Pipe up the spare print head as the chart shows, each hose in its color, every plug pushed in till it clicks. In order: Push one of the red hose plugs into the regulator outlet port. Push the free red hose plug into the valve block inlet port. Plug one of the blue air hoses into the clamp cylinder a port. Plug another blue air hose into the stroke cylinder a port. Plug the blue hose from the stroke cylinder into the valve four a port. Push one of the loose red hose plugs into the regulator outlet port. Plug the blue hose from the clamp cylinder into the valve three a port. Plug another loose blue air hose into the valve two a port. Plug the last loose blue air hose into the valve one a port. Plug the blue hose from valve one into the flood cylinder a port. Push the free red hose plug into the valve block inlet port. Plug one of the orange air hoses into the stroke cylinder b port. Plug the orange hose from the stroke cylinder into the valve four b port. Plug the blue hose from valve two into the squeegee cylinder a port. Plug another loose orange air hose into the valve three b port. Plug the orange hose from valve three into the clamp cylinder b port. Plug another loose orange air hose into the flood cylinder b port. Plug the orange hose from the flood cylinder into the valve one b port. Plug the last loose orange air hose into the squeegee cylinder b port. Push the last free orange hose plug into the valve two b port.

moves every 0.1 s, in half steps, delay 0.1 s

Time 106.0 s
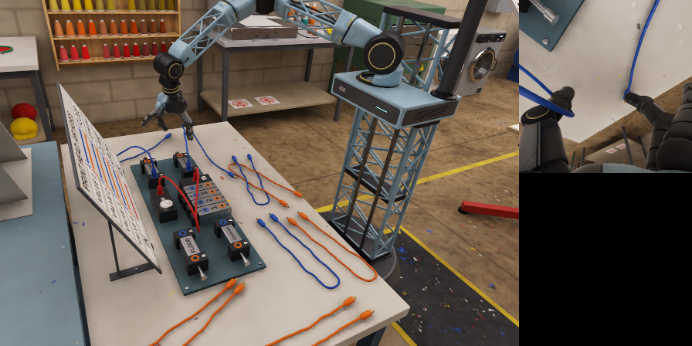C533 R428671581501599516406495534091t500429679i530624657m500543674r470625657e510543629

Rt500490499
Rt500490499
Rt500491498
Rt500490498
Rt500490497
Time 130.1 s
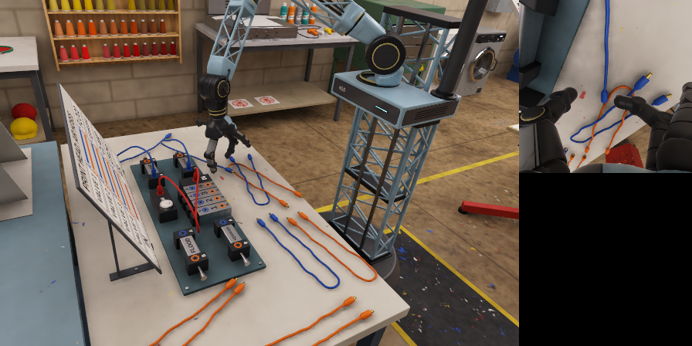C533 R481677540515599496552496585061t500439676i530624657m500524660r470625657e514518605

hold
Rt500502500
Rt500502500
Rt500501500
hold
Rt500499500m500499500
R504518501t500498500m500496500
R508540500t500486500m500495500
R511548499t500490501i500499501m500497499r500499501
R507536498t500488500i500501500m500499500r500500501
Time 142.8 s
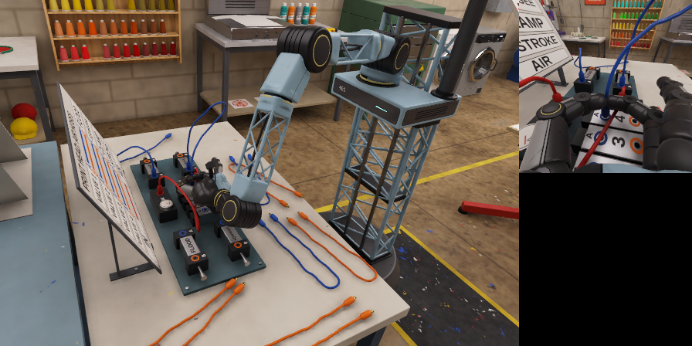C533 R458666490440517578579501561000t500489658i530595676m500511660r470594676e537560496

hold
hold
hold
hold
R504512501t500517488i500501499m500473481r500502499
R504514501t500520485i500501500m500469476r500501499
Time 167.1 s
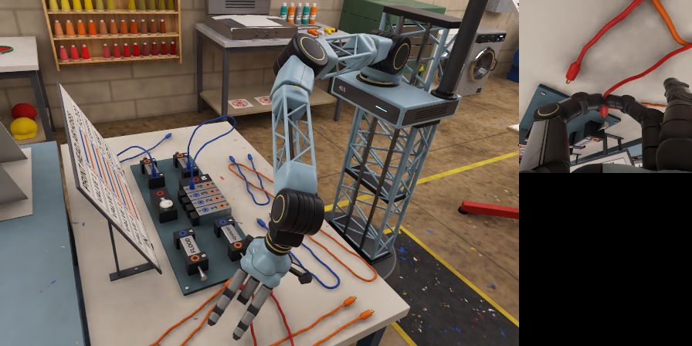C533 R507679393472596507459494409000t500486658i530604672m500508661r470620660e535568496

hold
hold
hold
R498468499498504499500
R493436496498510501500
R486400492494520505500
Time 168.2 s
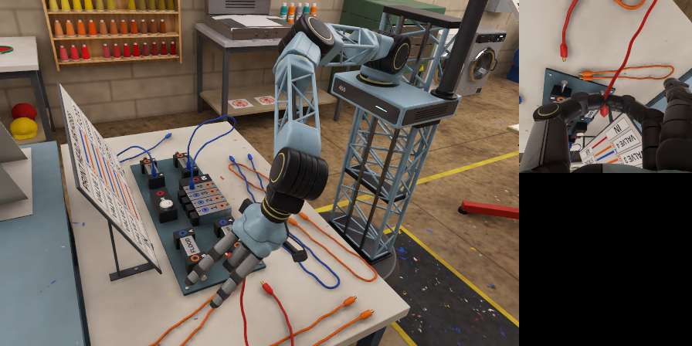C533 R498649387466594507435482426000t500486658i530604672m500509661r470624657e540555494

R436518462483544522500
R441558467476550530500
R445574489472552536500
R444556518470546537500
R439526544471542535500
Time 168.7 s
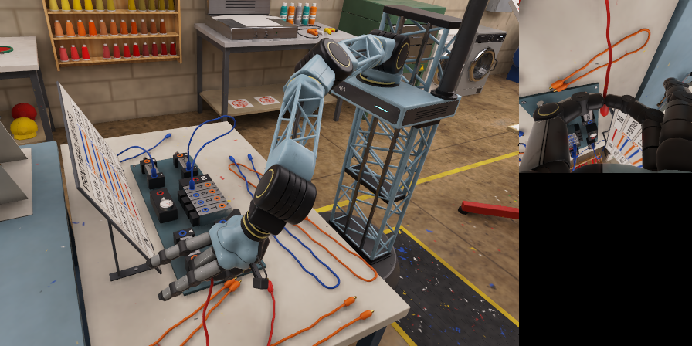C533 R482657380450586509418456464000t500486658i530604672m500509661r470624657e549570485

R440500561467538534500
R448490561465534531500e463462531
R452480561465532531500
R453476565463530531500
R457476566462526530500e452482546
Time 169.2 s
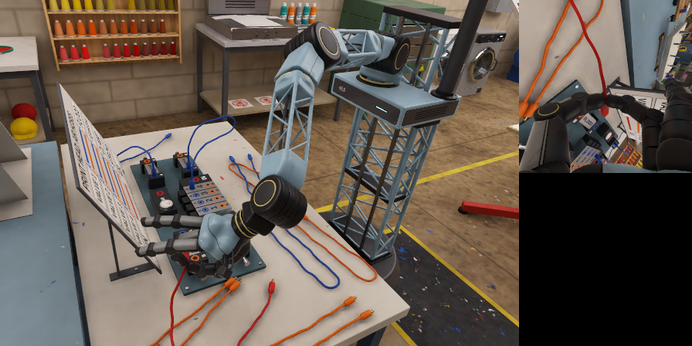C533 R468656394429571506430429506000t500486658i530604672m500509661r470624657e539555495

R459480567460524529500e438504560
R456484575456522528500e426520572
R456486583451520529500e421524587
R456486589446516527500e419528595
R456488597442514526500e429518595
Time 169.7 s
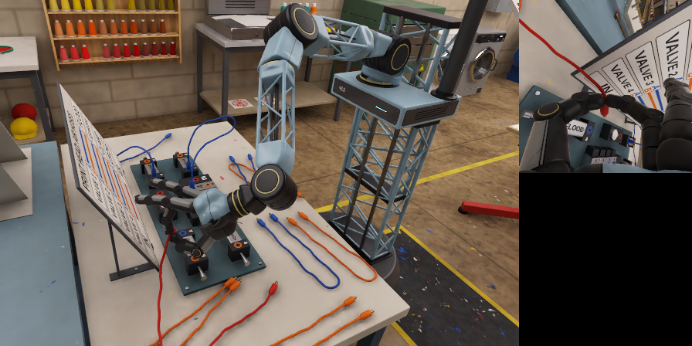C533 R457650412414551498454425547000t500486658i530604672m500509661r470624657e521553516

R456490604441510524500e437510598
R458490611438506517500e438508607
R456490616440504511500e444502615
R455488620442502505500e452496617
R458484617446500500500
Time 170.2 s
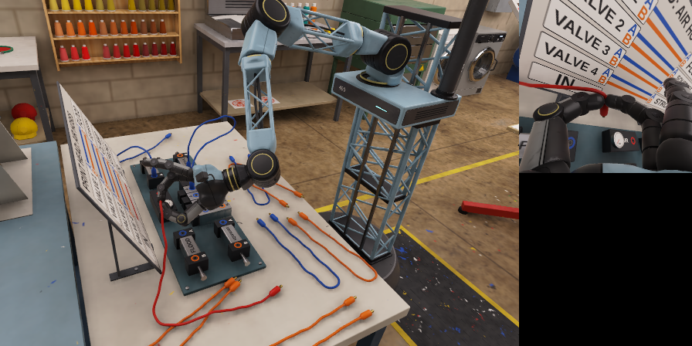C533 R446646438407533483468453582000t500486658i530604672m500509661r470624657e507550544

R463476616451502496500
R464472619459502492500
R469470616464504489500
R471478615468504488500e486498628
R475506601476504489500e488518607
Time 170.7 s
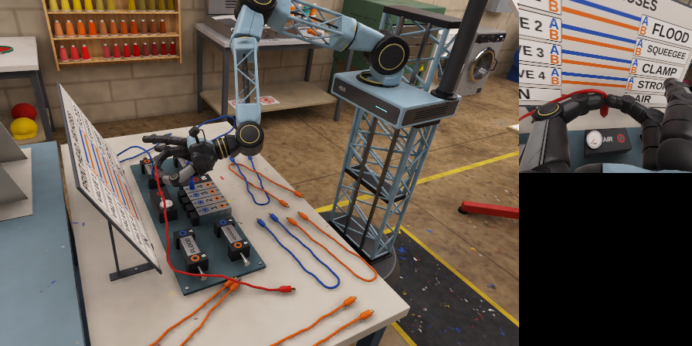C533 R437640467408529473469489594000t500486658i530604672m500509661r470624657e502545579

R479542583484504491500
R488570546
R497582518
R503580503
R504566501
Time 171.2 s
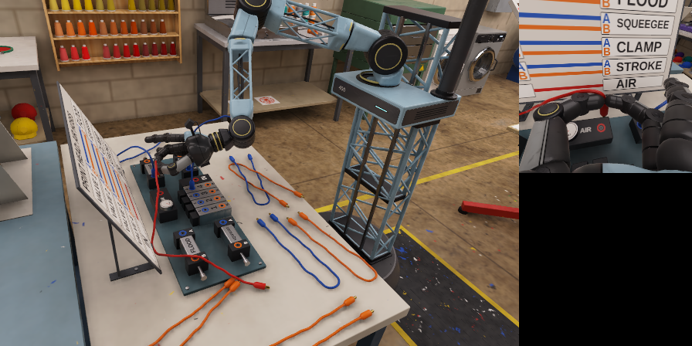C533 R434653481409531472470500595000t500486658i530604672m500509661r470624657e499556588

R504538501
hold
hold
hold
hold
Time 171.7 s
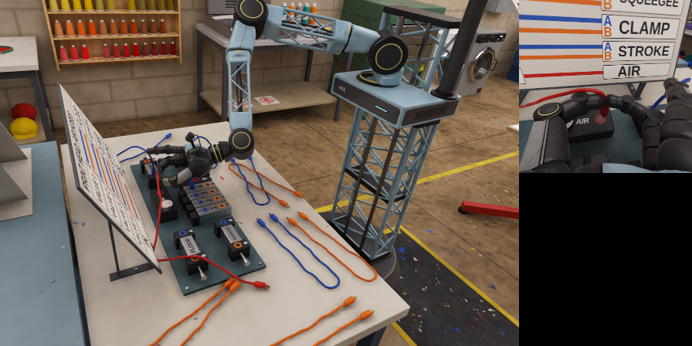C533 R434659481410532472470500595000t500486658i530604672m500509661r470624657e498559587

hold
hold
hold
R500504494
R501508490
R501512490
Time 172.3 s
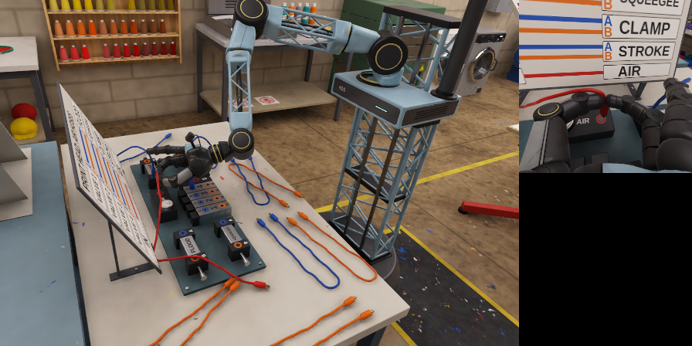C533 R434660480410532471470500595000t500486658i530604672m500509661r470624657e498560586

R501512496
R500512500
R500514500
R501514498
R500514500
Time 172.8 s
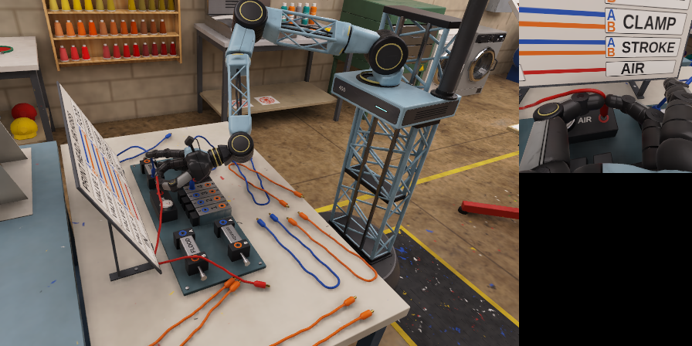C533 R434663479410532471469500595000t500486658i530604672m500509661r470624657e498562585

R506512502
R509512505
R508512502r500501500
R504514501
Rr500502499
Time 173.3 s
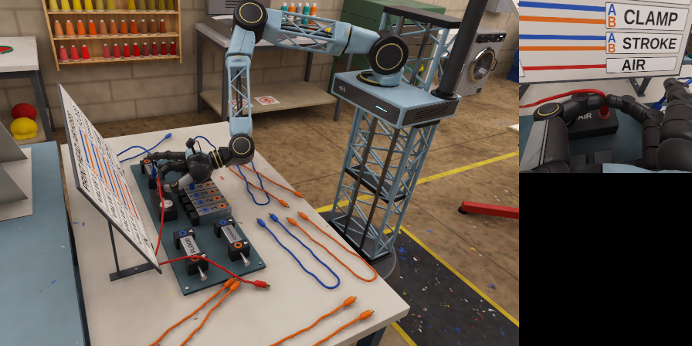C533 R435664479410532471469500595000t500486658i530604672m500509661r470625656e498563585

hold
hold
R501508502r500502498
Rt500501500i500512492m500498499r500499500
R501510502t500505497i500517488m500491494r500497502
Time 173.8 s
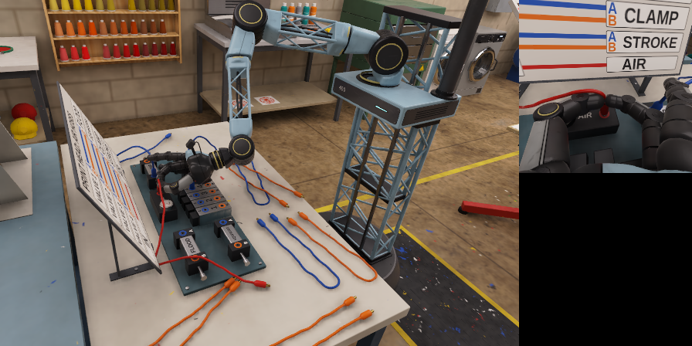C533 R435665479410532471469500595000t500486658i530604672m500509661r470626656e498563585

R501512502t500510494i500510493m500483489r500494505
R501516502t500516489i500498501m500474481r500494505e497534491
R501520502t500519487i500492505m500470476r500494505
R501522502t500521486i500492505m500468474r500494504
R502526501i500492505r500495503
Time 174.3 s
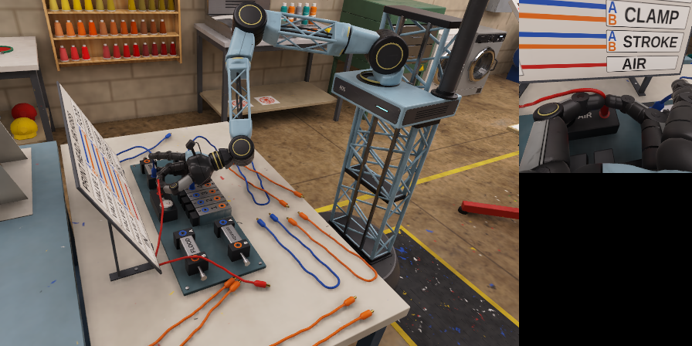C533 R434665479410532471470500595000t500487657i530612667m500507660r470614666e497565585

Rt500518489i500492505m500472479
R502526501t500516490i500492505m500475482r500494504
Rt500514492i500492505m500478485r500493504
Rt500512493i500493504m500481487r500495503
Rt500509495i500496502m500484490r500497502
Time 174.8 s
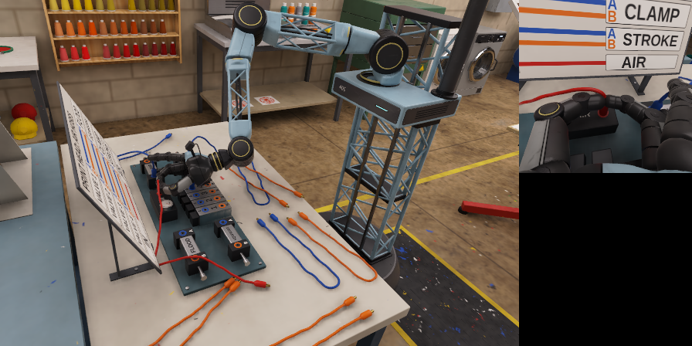C533 R434666480410533472470498595000t500487657i530608670m500507660r470609669e497565585

Rt500507496i500499501m500487493
Rt500505497i500502499m500491495r500499500
Rt500503499i500503498m500495497r500502498
Ri500504497r500504497
Ri500504497m500494497r500505497
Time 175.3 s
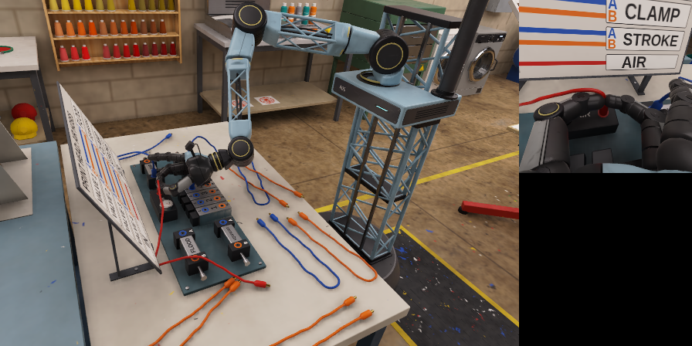C533 R434666479410533472470498595000t500487658i530612667m500508661r470611667e497565585

Ri500504497r500505497
Rt500504498m500492496
hold
Rt500505497i500500501m500490495
Rt500482511i500489507m500515506r500491506
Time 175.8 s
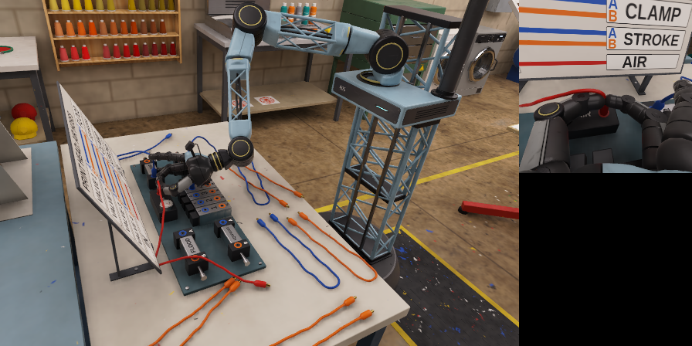C533 R434666479410533471469499595000t500487658i530616664m500508661r470616664e497565585

Rt500469512i500480512m500513504r500488508
Rt500468511i500489507m500517507
Rt500472505i500488506m500518506
R501514496t500482500i500490505m500517505
Rt500492500m500513505
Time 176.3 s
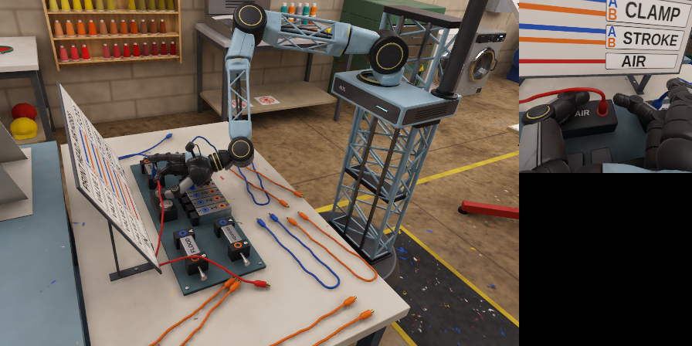C533 R434667480410533473470496595050t500455670i530606670m500529669r470611668e498565584

Rt500499499i500489505m500507503
Rt500503499i500489505
Rt500501500i500489505
Rt500497502i500489505
Rt500495503i500489504m500499500
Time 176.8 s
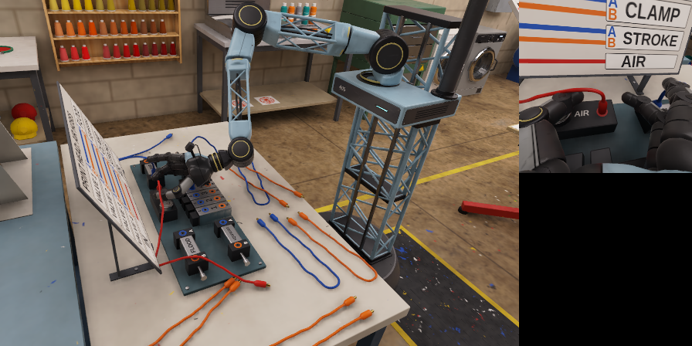C533 R434667480410533473470496595064t500450670i530601672m500538672r470610669e498565584

Rt500497502i500489504
Ri500489504
Ri500488504
R515506500492500498500i500488504
R534490506495500490500i500489503
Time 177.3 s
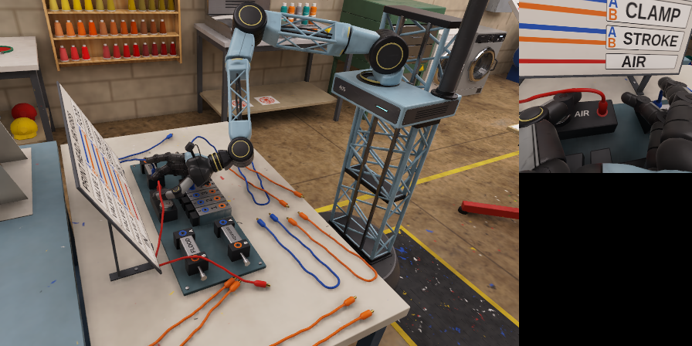C533 R434667480410533473470496595068t500446672i530594675m500538672r470610669e498564584

R541482508501502477500i500489503e503482526
R536486507505504462500t500502501i500489503m500500501r500497502e502488547
R522492505511504451500t500508502i500492501m500499503r500498501e501504551
R516494503514502448500t500511503m500498504e501510546
R515496500514500448500t500511502e500516535
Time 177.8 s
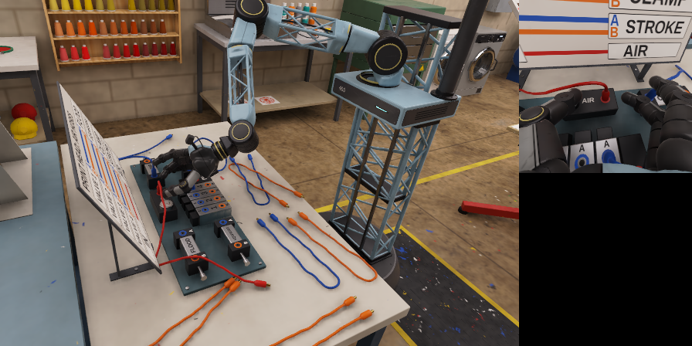C533 R442664481422558476470498595064t500450673i530580678m500538674r470603673e499559595

R513496500514500448500t500508502m500499503e497530522
R512494502516500448500t500506501e495544509
R513494500516498448500e494560500
R513494500517498445500e491582481
R512492502519500439500
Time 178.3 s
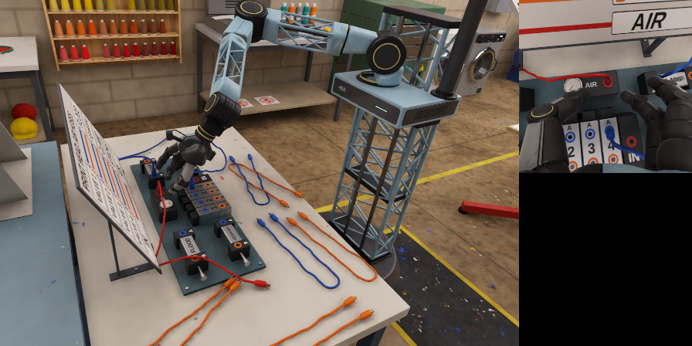C533 R445663481455588486469499595053t500460676i530579678m500537678r470603673e498569600

R518482501518500441500e493538435
R521464498516500448500e496506430
R527444500511498464500e498492445
R529424501e501474471
R531420501504500495500e503466489
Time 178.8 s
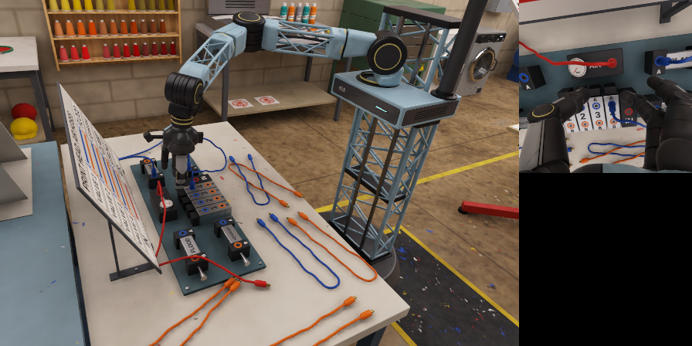C533 R450655481494600497468501595052t500461676i530579678m500537678r470603673e497569592

R529428502
R518452501
R510478501
hold
hold
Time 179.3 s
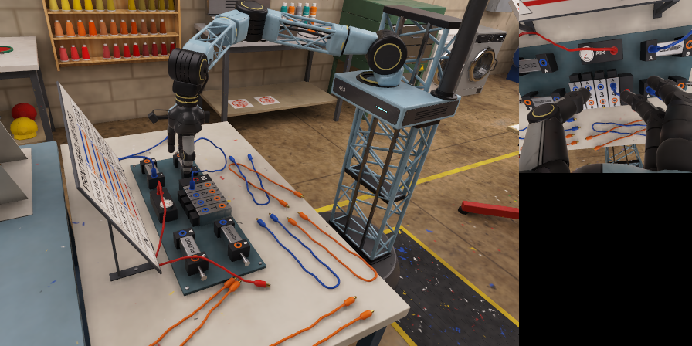C533 R455642481495600498469500595052t500461676i530579678m500537678r470603673e498562592

R502500501
hold
hold
R502500501
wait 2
R501496502499500502500t500496500i500506499m500505500r500507496
R499474510496504507500t500494494i500546479m500506494r500522484
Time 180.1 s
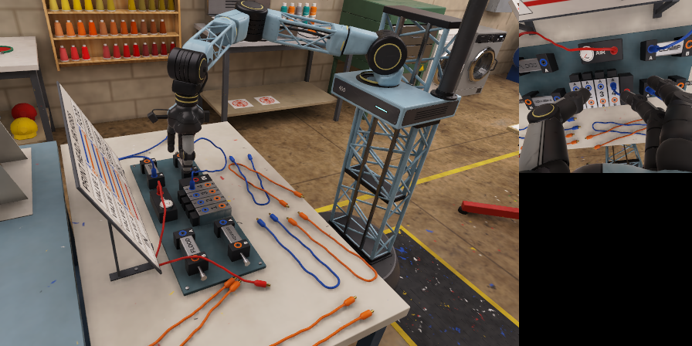C533 R455642481495600498469500595052t500461676i530579678m500537678r470603673e498562592

R495444524493508517500t500498489m500502489
R490412539486514531500t500504485m500496485e514446558
R484398554482516545500t500508486m500493487e522436584
R477412570476516551500t500508491m500491492e530446607
R472434586475512555500m500490497e536462622
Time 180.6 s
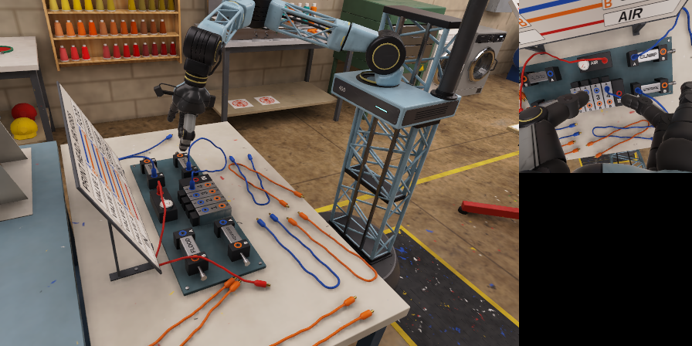C533 R452624489470595490478503597047t500464661i530624657m500534662r470624657e503548612

R469462589474506553500t500503498m500494499e544462618
R470480585475498549500t500502500m500495500e549452601
R474494580478494545500t500504502m500497500e551450587
R473498582479488542500t500503502m500499500e550466582
R472504585480480540500t500506499i500498502m500494497r500497502e546518602
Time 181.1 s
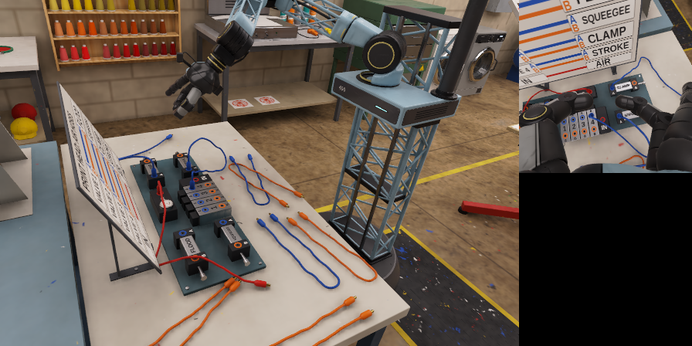C533 R444616509434570473476514596032t500470657i530624657m500525660r470625657e517535639

R471508589480474538500t500501500i500501500m500499500r500500499e545580627
R471516589483466535500r500501499
R469522589489460528500t500504499i500497503m500493498r500498502
R469528587495454524500t500501500i500499500m500501500r500501500
R471536581502454515500t500502500i500501499
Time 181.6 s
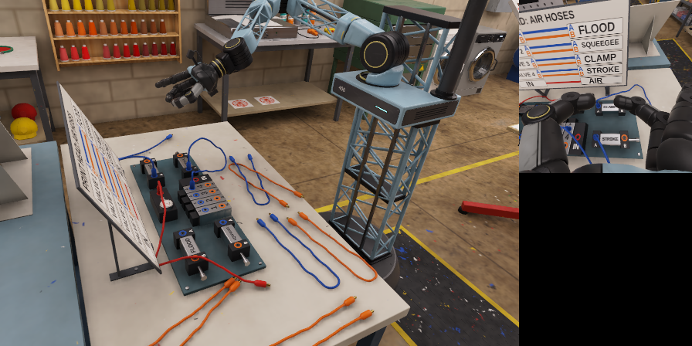C533 R436618529429546447447514584023t500473657i530623659m500520659r470623658e533551670

R471544575510454507500m500504502
R473546567516456503500
R477546562520460498500
R479544556524466491500e467402417
R481540549527472487500e458402399
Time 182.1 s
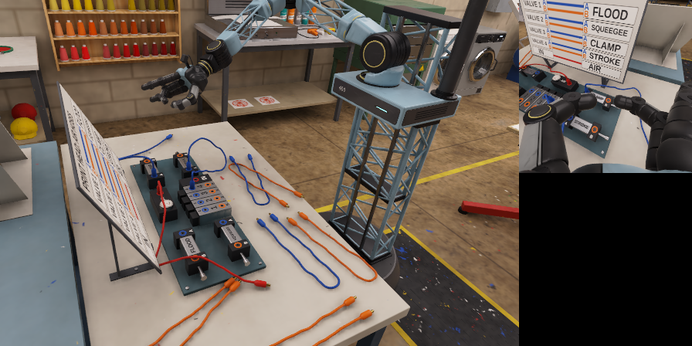C533 R431629546450550429420504559026t500474658i530623659m500524660r470625657e537536667

R482540545529474486500i500502498e454422396
R481544549536476484500e449434386
R479552556546478480500e442440367
R478556558555480479500e437452355
R474560563559484476500i500503497e434474352
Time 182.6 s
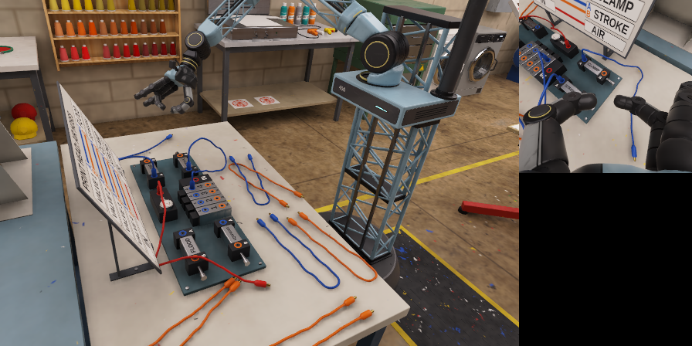C533 R427641559474575439409502541026t500474657i530622659m500524660r470625657e528520644

R473564569566490474500e429502357
R472572573572496476500e426528365
R470580577575502479500e421558374
R468586578572506482500e425576377
R468592576564508488500e429586376
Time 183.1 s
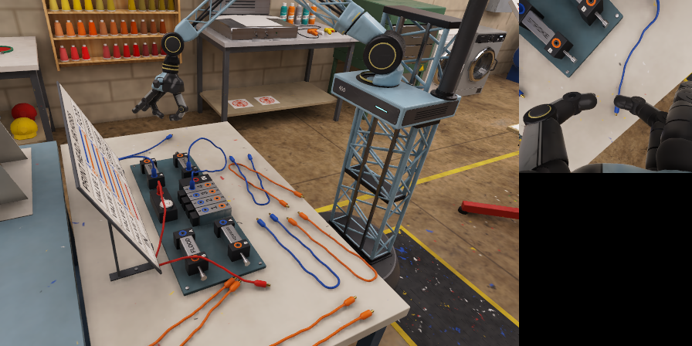C533 R420660579496599487407501537026t500474658i530622659m500524660r470625657e513525618

R477586554546506493500e442584395
R490574526528504498500e458574426
R498548508515502500500
R502526501
hold
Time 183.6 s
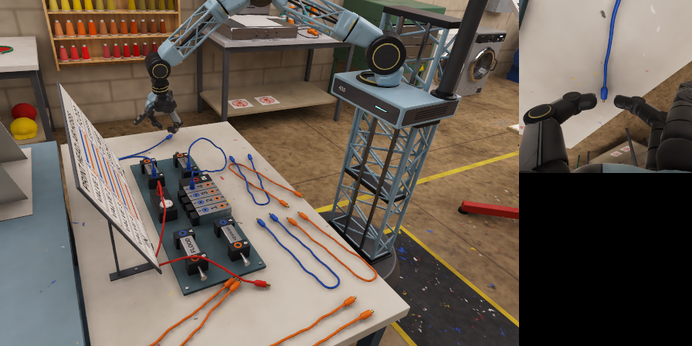C533 R416677589502599515409496541026t500474658i530622659m500524660r470625657e505537605

hold
hold
hold
hold
R502502501
hold
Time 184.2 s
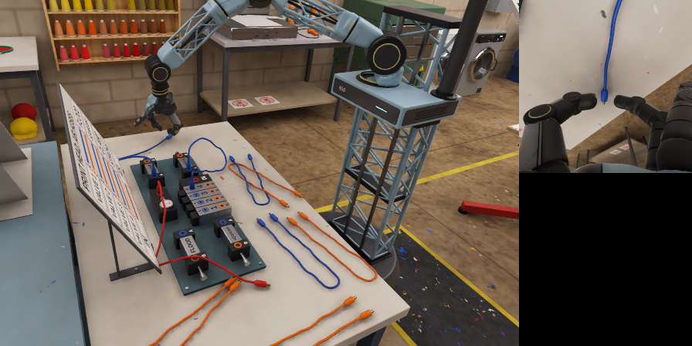C533 R416677589502599516409495540026t500474658i530622659m500524660r470625657e505537604

hold
hold
R503526503500502500500t500502500i500502498m500497500
R504550507500504500500t500501500m500499499
R503558509t500505498i500501499m500491496r500498501
R500540506t500501500i500503497m500499500r500500499
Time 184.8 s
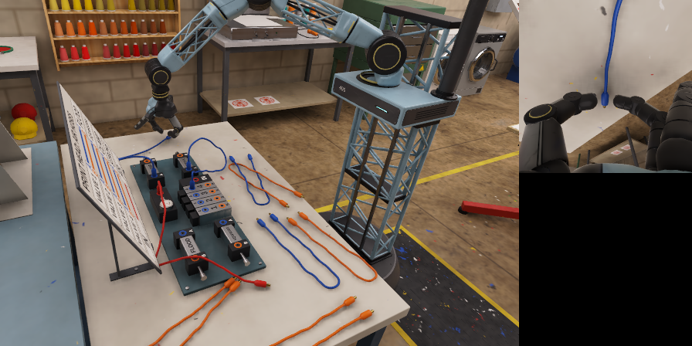C533 R417684590502599516409495542023t500475657i530621660m500522660r470625657e504542604

R503520503t500503501m500498501r500501499
Rt500505498i500502498m500492497r500499501
Rt500500501i500504496m500500501r500501499
Rt500501500i500504496m500498500r500500501
Rm500504502r500502499
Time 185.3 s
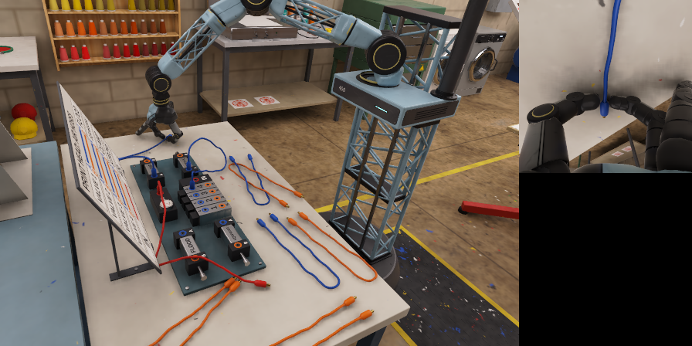C533 R417688590502599516409495542013t500479657i530620661m500516658r470623658e503544603

Rt500502501m500498501
Rt500504501m500496501
Rt500505501
Rt500505500m500495500
Rt500504500m500495500
Rt500504500m500495500
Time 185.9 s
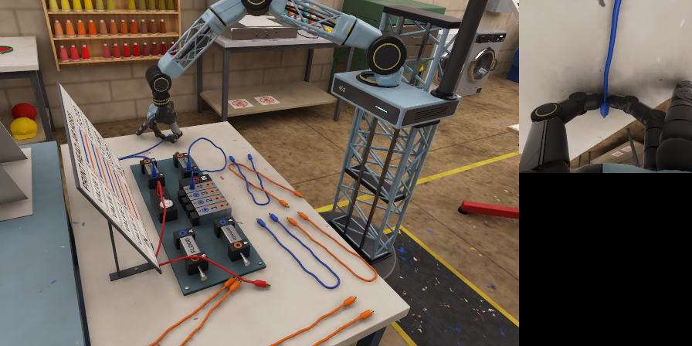C533 R417687590502599516409495542005t500484658i530620661m500512660r470625657e503543603

Rt500501499m500496498r500499501
Rt500506496i500501499m500489493r500495504
Rt500511494i500498502m500482489r500493506
Rt500509495i500494505m500486491r500493506
R502490501t500505498i500493506m500492496r500492506
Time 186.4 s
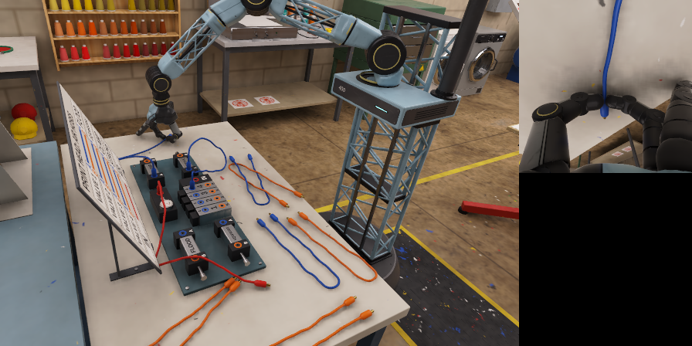C533 R417688590502599516409495542000t500486657i530618663m500509659r470620661e503544603

R502474501t500506497i500492506m500490495r500492506
R502460501t500507496i500493505m500488493r500492506
R502456501t500505497i500495504m500491495r500492505e502494501
R502466501i500497502r500492505
R504484501r500492505
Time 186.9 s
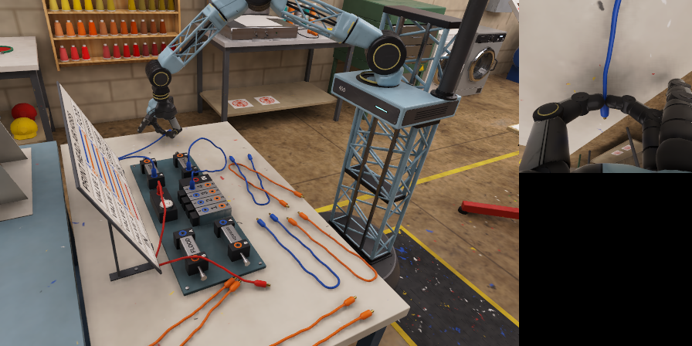C533 R417680590502599516409495542000t500486657i530609670m500509660r470608670e505538605

Rr500492504
R502500501
Rr500496502
Rr500495502
hold
hold
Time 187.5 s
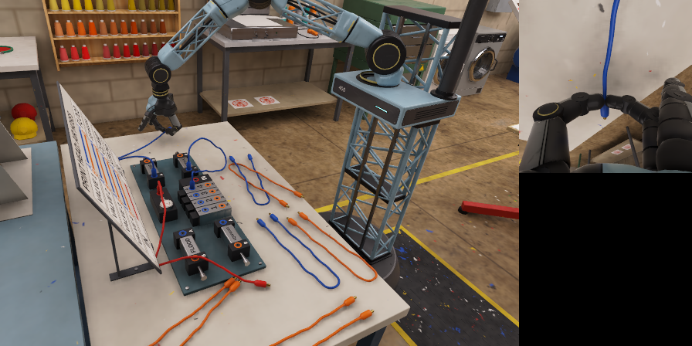C533 R417679590502599516409495542000t500486657i530605672m500509660r470595676e505538605

hold
hold
hold
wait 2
R507476485499504502500
R510452466499512502500
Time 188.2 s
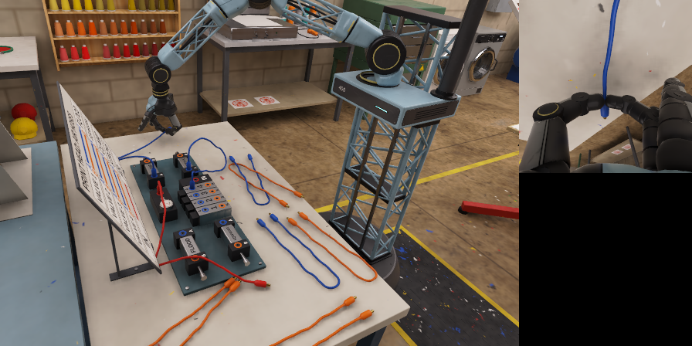C533 R417678590502599516410495543000t500486657i530605672m500509660r470595676e505537604

R515432438496522505500t500506497m500490495
R520430420491532508500
R522428413484538510500t500507496m500489493e518452474
R524426413479542513500t500508496m500487492e522452488
R524426413471544514500t500509495m500485491e527448502
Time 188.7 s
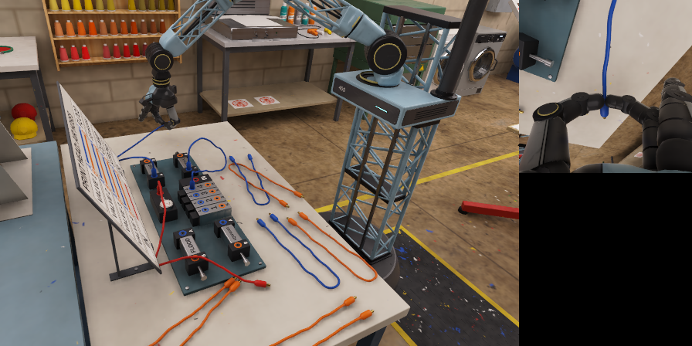C533 R421660571498600507425493566000t500486657i530605672m500509660r470595676e512520598

R522428413464544516500t500510494m500483489e533446510
R524432413456546520500t500511493m500481488e536444519
R527438412453546525500e538448526
R529448413452546527500e537452522
R532458416455544530500e533458502
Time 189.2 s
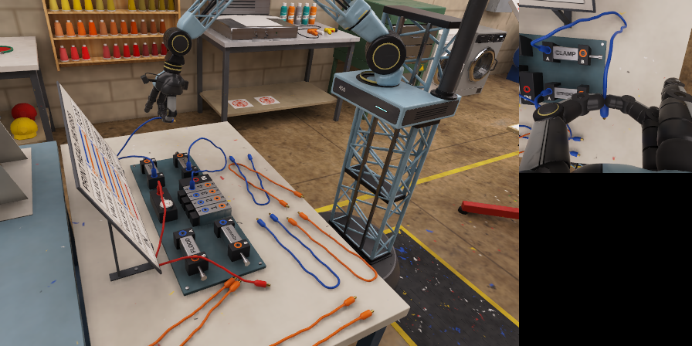C533 R426644547476595479457509590000t500486657i530605672m500508660r470595676e524502603

R532470424462538530500t500512494e526462468
R529480433470532529500
R526486443475530526500
R525490447480530525500
R522490455484528524500e513488389
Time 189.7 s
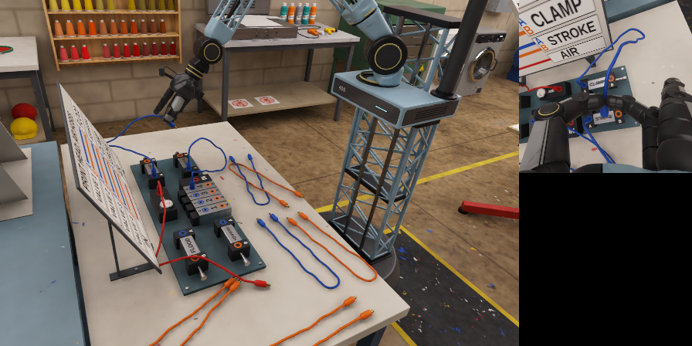C533 R431638531447579468481525595000t500487658i530605672m500509660r470595676e532491587

R521490458491526522500e512496393
R519494464494526521500e507504400
R517494463495526522500e506510406
R518494462496526522500e501516415
R520496460498528520500e499522414
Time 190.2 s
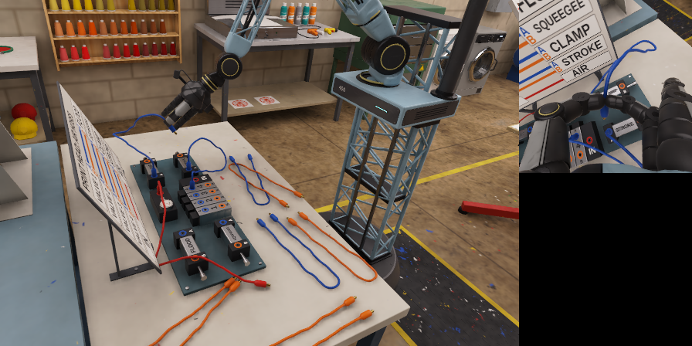C533 R435636521428566477497530595000t500487658i530605672m500509660r470595676e536489567

R522496456502532521500e498528410
R525496453505534525500e496536403
R527496452507536525500e500542391
R529498452509536524500t500511493m500481488
R530498449513538521500
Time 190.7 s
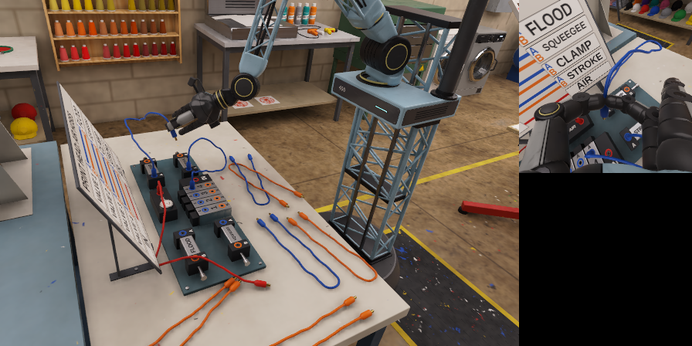C533 R440634511414551502518528594000t500487658i530605672m500508660r470595676e539494546

R533498447515540519500
R533498445517542520500
R540500443522546517500
R544502438525548514500
R550504434528550513500
